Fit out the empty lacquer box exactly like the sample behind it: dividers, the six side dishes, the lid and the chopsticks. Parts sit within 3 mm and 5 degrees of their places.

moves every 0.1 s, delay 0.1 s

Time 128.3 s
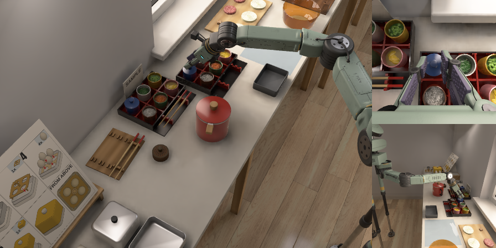C552 R506788548450581530551500586027e625738509

R489486478502497499500
R483493465504493498500
R481499459507489496500
R481500461509486495500
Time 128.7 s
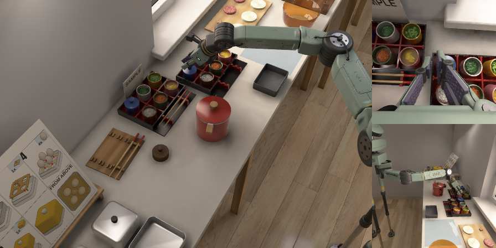C552 R500784536450581530543494590010e621734507

R483500465509485495500
R484501466509484495500
R484500465510483495500
R484500466510483495500
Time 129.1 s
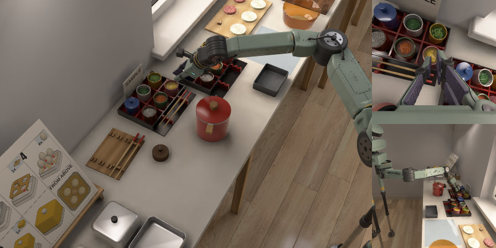C552 R494784521449581529521479595010e615732505

R484500467510484494500
R484501466509484494500
R484499466509484495500
R484499466510484495500
